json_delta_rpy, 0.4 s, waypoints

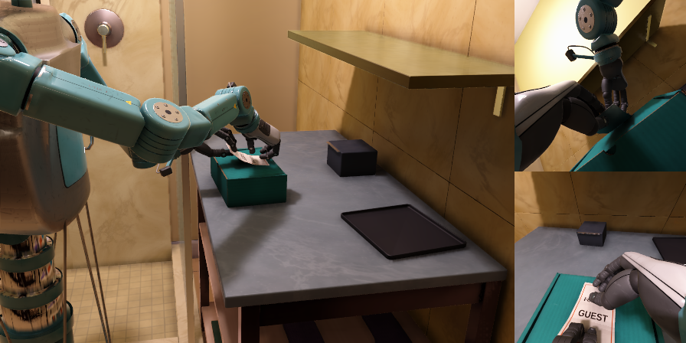R 556 187 105, -16 64 -75, 97 -2 -22, 12, tips 15 33 124, 21 60 125, 4 60 125. L 485 178 111, 85 15 -50, -49 -9 -86, 0, tips 15 -42 122, 21 -53 124, 4 -55 124. Base. Camera 417 -1121 526, 10 93 -34, 99 -10 1

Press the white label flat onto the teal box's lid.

{"right": {"position": {"x": 0.3, "y": -0.1, "z": -17.6}, "rotation": {"roll": 0.2, "pitch": -0.1, "yaw": 0.0}, "thumb": {"thumb_x": -0.3, "thumb_y": 0.3, "thumb_z": -0.2}, "index": {"index_x": 0.0, "index_y": 0.2, "index_z": 0.1}, "middle": {"middle_x": 0.0, "middle_y": 0.4, "middle_z": 0.4}}, "left": {"position": {"x": 1.0, "y": 0.6, "z": -1.6}, "grip": 0.01, "thumb": {"thumb_x": -0.1, "thumb_y": 2.5, "thumb_z": 0.2}, "index": {"index_x": 0.2, "index_y": -2.9, "index_z": 0.2}, "middle": {"middle_x": 0.0, "middle_y": -2.1, "middle_z": 0.2}}, "base": {"forward": 0.1, "left": -0.1, "turn_left": 0.0}}
